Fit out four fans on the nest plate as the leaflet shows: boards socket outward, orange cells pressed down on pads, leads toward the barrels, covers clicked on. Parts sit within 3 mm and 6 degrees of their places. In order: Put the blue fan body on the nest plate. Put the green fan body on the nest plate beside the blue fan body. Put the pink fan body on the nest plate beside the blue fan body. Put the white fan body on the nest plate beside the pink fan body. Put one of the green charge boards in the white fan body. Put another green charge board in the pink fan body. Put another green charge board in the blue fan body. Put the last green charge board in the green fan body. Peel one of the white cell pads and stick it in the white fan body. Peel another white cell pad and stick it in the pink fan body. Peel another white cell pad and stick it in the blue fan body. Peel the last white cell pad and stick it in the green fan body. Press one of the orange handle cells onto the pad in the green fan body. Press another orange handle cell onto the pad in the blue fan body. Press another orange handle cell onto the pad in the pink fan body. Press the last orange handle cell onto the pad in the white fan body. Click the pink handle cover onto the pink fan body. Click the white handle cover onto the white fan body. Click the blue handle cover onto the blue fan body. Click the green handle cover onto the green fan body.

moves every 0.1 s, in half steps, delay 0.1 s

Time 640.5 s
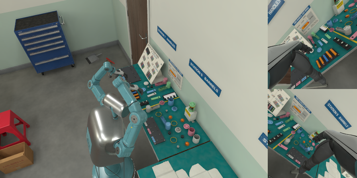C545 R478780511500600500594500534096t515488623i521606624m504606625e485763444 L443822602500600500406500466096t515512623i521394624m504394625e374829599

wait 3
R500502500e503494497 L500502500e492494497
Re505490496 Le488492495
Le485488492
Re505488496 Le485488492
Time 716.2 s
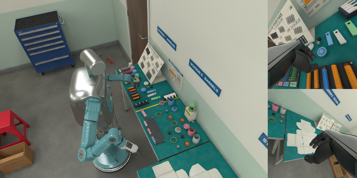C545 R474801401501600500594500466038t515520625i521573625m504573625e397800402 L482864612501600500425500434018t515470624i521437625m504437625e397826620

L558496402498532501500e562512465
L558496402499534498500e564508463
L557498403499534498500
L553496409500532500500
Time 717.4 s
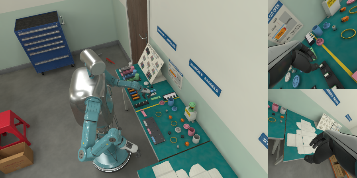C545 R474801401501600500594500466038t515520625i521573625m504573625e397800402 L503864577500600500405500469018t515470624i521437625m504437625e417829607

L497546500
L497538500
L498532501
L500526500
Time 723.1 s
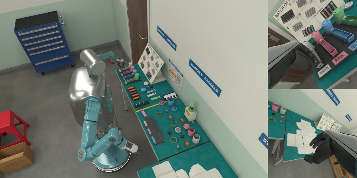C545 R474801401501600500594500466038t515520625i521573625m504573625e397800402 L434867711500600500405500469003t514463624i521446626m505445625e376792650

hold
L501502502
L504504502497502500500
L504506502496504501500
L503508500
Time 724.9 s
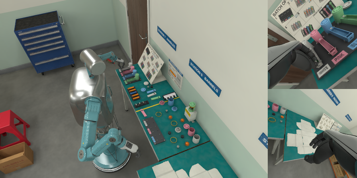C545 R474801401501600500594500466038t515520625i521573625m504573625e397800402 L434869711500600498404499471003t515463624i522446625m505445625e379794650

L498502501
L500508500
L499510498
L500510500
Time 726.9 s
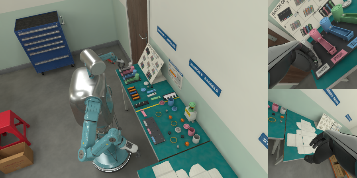C545 R474801401501600500594500466038t515520625i521573625m504573625e397800402 L434871711500600498404499471008t515466624i522444625m504442625e380795650

Lt500499500i500497500
hold
hold
L500490497i501500500
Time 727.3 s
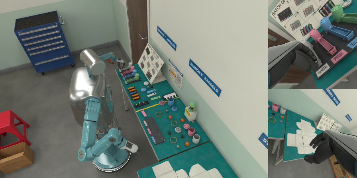C545 R474801401501600500594500466038t515520625i521573625m504573625e397800402 L434871711500600498404499471010t515466624i522440625m504441625e380795650

L504476489t500501500i501500500m500499500
L515472463t500503500i500497500m500496500
L529478430m500496500
L539486408500498500500i499497500
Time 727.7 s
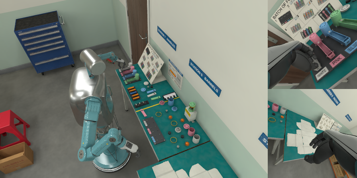C545 R474801401501600500594500466038t515520625i521573625m504573625e397800402 L437866703499600499404499471015t515468624i522438625m504438625e372790649

L543490397
L546494391499500498500e471484494
L546496391t500501500e481504490
L546496394e488518486
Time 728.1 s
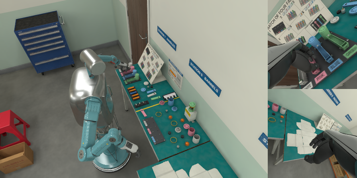C545 R474801401501600500594500466038t515520625i521573625m504573625e397800402 L446865684499600499405499470017t515469624i521437625m504437625e366785649

L544498395
L544498395
L544498395
L546496397
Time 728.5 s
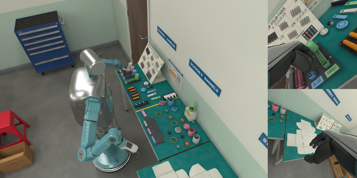C545 R474801401501600500594500466038t515520625i521573625m504573625e397800402 L457864658499600499405499470018t515470624i521437625m504437625e365795644

L546496397502500499500
L544498395
L544498395
L544498395
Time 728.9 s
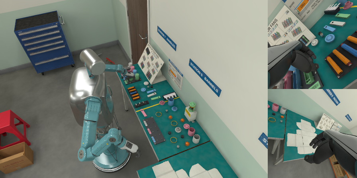C545 R474801401501600500594500466038t515520625i521573625m504573625e397800402 L465864639500600500405500470018t515470624i521437625m504437625e369804639

L544498395
L544498395
L544498395
L544498395500500500500
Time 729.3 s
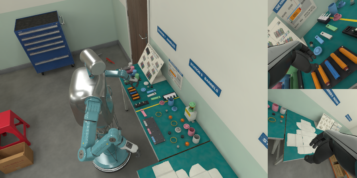C545 R474801401500600500594500466038t515520625i521573625m504573625e397800402 L475863617500600500405500470018t515470624i521437625m504437625e379817630

L544498395
L544498395
L544498395
L543498397
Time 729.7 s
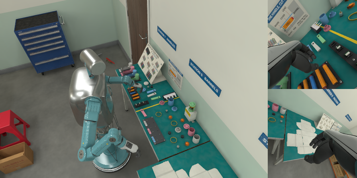C545 R474801401501600500594500466038t515520625i521573625m504573625e397800402 L486863592500600500405500469018t515470624i521437625m504437625e397830612

L541496401
L534498423
L522498449
L509500474500498500500
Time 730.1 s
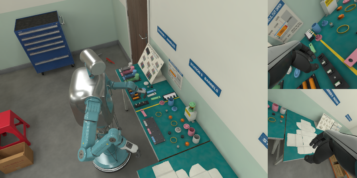C545 R474801401500600500594500466038t515520625i521573625m504573625e397800402 L493862575500600500405500470018t515470624i521437625m504437625e407833600

L502500490
L502500499
hold
hold
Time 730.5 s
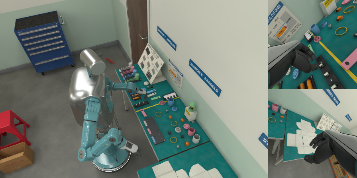C545 R474801401501600500594500466038t515520625i521573625m504573625e397800402 L494862574500600500405500469018t515470624i521437625m504437625e407833598

hold
L500522500
L500542500500502497500
L498546501e488500508
L498540501e494500508
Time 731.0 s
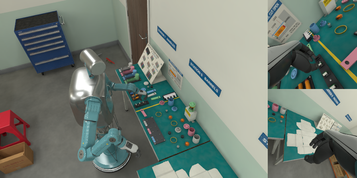C545 R474801401501600500594500466038t515520625i521573625m504573625e397800402 L494867574500600500405500469018t515470624i521437625m504437625e406833599

L500532500
L500526500
L500514500
hold
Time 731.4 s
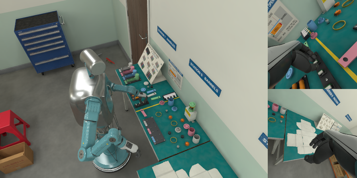C545 R474801401501600500594500466038t515520625i521573625m504573625e397800402 L494874574501600500405501469018t515470624i521437625m504437625e405833599

hold
Lt500498500i500502500m500502500
Lt500496500i500504500m500505500
hold
Lt500496500i500504500m500505500
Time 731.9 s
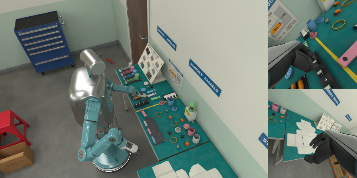C545 R474801401501600500594500466038t515520625i521573625m504573625e397800402 L494874574501600500405501470011t515467624i521440625m504441625e404833599

Lt500497500i500504500m500505500
Lt500497500i500504500m500505500
Lt500497500i500504500m500505500
Lt500501500i500505500m499500500
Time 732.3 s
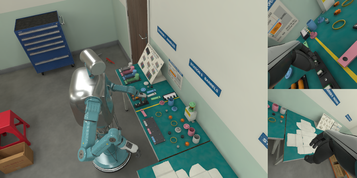C545 R474801401501600500594500466038t515520625i521573625m504573625e397800402 L494874574501600500405501470005t515464624i522444625m504445626e405833599

L500502500t501497499i499501499m500501499
Lt501492497i499503498m500502498
Lt501488496i499504497m500504498
Lt501490497
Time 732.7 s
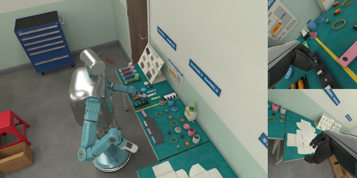C545 R474801401501600500594500466038t515520625i521573625m504573625e397800402 L494874574501600500405501470003t515463624i521444625m504445625e405833599

Li500506498
hold
hold
L500486500
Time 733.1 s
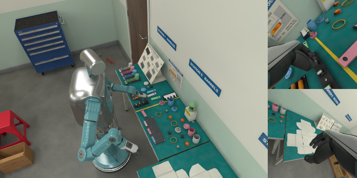C545 R474801401501600500594500466038t515520625i521573625m504573625e397800402 L494874574501600500405501470003t515463624i521445625m504445625e405833599

L498470504
L490460522
L481460545
L468468573
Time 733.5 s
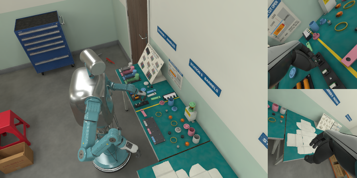C545 R474801401501600500594500466038t515520625i521573625m504573625e397800402 L492867579501600500405501470003t515463624i521445625m504445625e403832603

L459480593
L454490603
L454496603
L454498603
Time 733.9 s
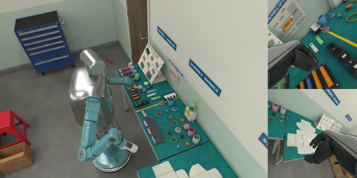C545 R474801401501600500594500466038t515520625i521573625m504573625e397800402 L482864599501600500405501470003t515463624i521445625m504445625e391827618

L456498605e439448574
L456498605e442440571
L454500603t500492497m501504498
L454500603
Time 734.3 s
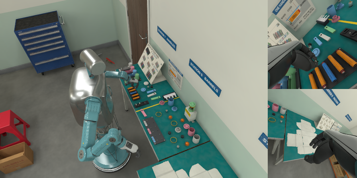C545 R474801401501600500594500466038t515520625i521573625m504573625e397800402 L472864622501600500405501470003t515463624i521445625m504445625e378815633

L454500603
L454500603
L454500603
L456500605
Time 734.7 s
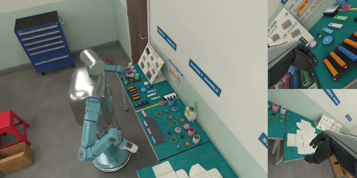C545 R474801401501600500594500466038t515520625i521573625m504573625e397800402 L464864641501600500405501470003t515463623i521445625m504445625e369804640

L456500605501500502500
L454500603
L454500603e489448520
L453500604e491472508
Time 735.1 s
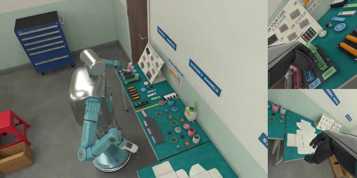C545 R474801401501600500594500466038t515520625i521573625m504573625e397800402 L454864663501600500405501470003t515463623i521445625m504445625e364790646

L453500604e492498497
L454504603e500514494
L459508596
L469516572
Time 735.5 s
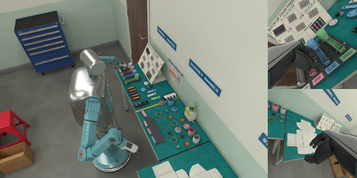C545 R474801401501600500594500466038t515520625i521573625m504573625e397800402 L443864687501600500405501470003t515463623i521445625m504445625e364788647

L480522544
L490516519
L497506505
hold
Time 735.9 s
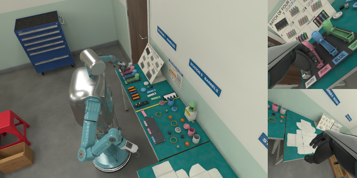C545 R474801401501600500594500466038t515520625i521573625m504573625e397800402 L440867693501600500405501470003t515463623i521445625m504445625e366791647

hold
L501502502
L503504503498500504500
L503506503497500505500
L501506502
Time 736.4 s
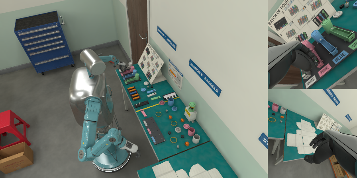C545 R474801401501600500594500466038t515520625i521573625m504573625e397800402 L440868694498600499405498470003t515463623i521445625m504445625e368790647

L500506500
L502508499
L500510500
L500510500
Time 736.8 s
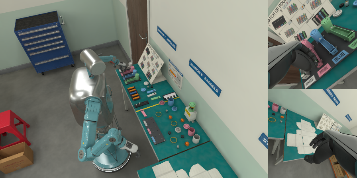C545 R474801401501600500594500466038t515520625i521573625m504573625e397800402 L440870694498600499405498470003t515463623i521445625m504445625e368791647

L500510500
L500510500
hold
L500500500
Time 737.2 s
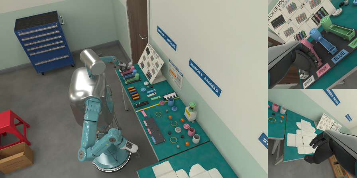C545 R474801401501600500594500466038t515520625i521573625m504573625e397800402 L441871694498600499405498470003t515463623i521445625m504446625e369792647

hold
hold
hold
hold
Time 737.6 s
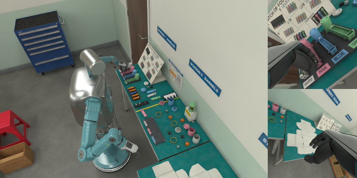C545 R474801401501600500594500466038t515520625i521573625m504573625e397800402 L441871694498600499405498470003t515463623i521445625m504446625e369792647

hold
L499500498t500494499i500503499m500503499
Lt500498500i500501500m500501500
Lt500501500i500499500m500499500
Li500499500m500498500
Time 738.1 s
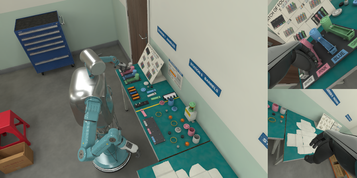C545 R474801401501600500594500466038t515520625i521573625m504573625e397800402 L440871694498600499405498470004t515464624i522445625m504446625e369792647

Lt500502500i500498500m500498500
Lt500502500i500497500m500497500
hold
hold
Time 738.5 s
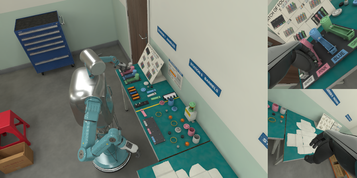C545 R474801401501600500594500466038t515520625i521573625m504573625e397800402 L440871694498600499405498470008t515466624i521443625m504444625e369792647

Lt500499500i500498500
hold
L500498500
L502486496i500501500
L505476485t500502500i500498500m500495500
L516474454t500503500i500497500
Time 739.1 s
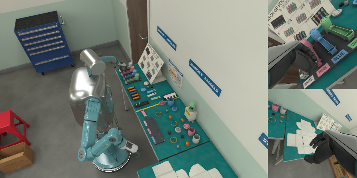C545 R474801401501600500594500466038t515520625i521573625m504573625e397800402 L441869693498600499405498470009t515466624i521441625m504442625e367790647

L527478424t500503500
L532486406
L536492398t501501500i500499500
L536496395499500498500t501501500
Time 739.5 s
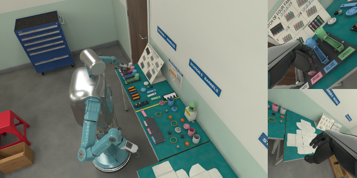C545 R474801401501600500594500466038t515520625i521573625m504573625e397800402 L445865679498600499405498470016t514469624i521438625m504437625e363787647

L537496396
L536496398
L536496398
L537496396
